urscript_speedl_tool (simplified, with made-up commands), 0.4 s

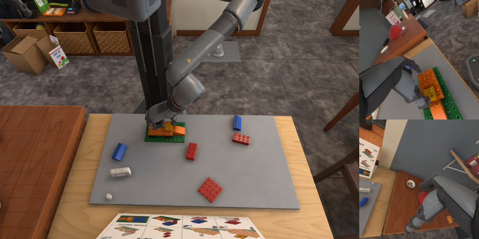R -420 268 480, 0 100 0, -45 0 -90, 96, tips 17 -13 122, 29 106 123, 6 107 125, -18 107 121. L -82 658 449, 0 100 2, 99 0 12, 48, tips 17 -2 123, 27 -89 124, 6 -43 74, -13 -40 66. Base. Camera 743, -1 81 58, 100 2 0

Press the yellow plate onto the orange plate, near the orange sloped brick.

right: speedl(in_tool([0.000, 0.000, 0.000, 0.00, 0.00, 0.00]), a=5)
right: rq_move(0)
right: set_thumb([0.000, 0.000, 0.000])
right: set_index([0.000, 0.000, 0.000])
right: set_middle([0.000, 0.000, 0.000])
right: set_ring([0.000, 0.000, 0.000])
left: speedl(in_tool([0.008, -0.039, 0.017, 0.00, -0.07, 0.00]), a=5)
left: rq_move(119)
left: set_thumb([0.000, 0.004, 0.000])
left: set_index([0.000, -0.005, 0.001])
left: set_middle([0.000, 0.000, 0.000])
left: set_ring([0.000, 0.000, 0.000])
set_base([0.000, 0.000, 0.000])
